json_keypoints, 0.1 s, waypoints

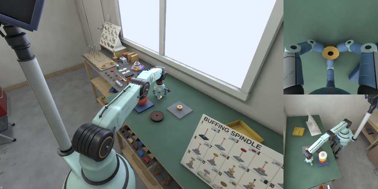R 685 176 2, 0 0 -100, -87 49 0, 31, tips 0 -24 132, 20 11 132, -20 11 131. Base. Camera -147 -400 824, 58 54 -61, 64 -76 -6
{"arm": {"points": [685.3, 176.1, 122.1, 707.3, 163.4, 2.1, 663.0, 188.3, 2.1], "thumb": [0.0, -24.0, 131.8], "index": [20.3, 11.5, 132.0], "middle": [-20.3, 10.7, 131.4]}, "base": [0.0, 0.0, 0.000]}

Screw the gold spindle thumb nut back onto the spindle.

{"arm": {"points": [685.0, 175.2, 122.8, 700.8, 166.0, 2.9, 669.3, 183.8, 2.8], "thumb": [0.0, -16.6, 127.9], "index": [8.5, 4.5, 125.1], "middle": [-9.4, 5.2, 125.5]}, "base": [0.1, -0.6, 0.000]}
